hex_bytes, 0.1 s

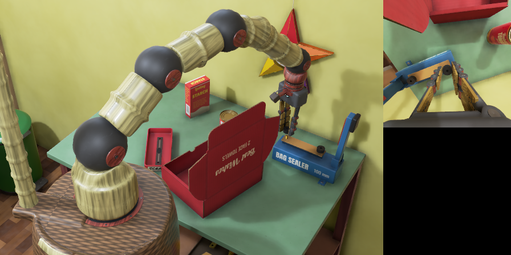R 324 1291 1531, -1 100 0, -60 -1 80, 25. Base. Camera 1425, 0 64 77, 100 1 0

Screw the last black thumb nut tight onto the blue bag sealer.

8027F981B800800800DED800800800
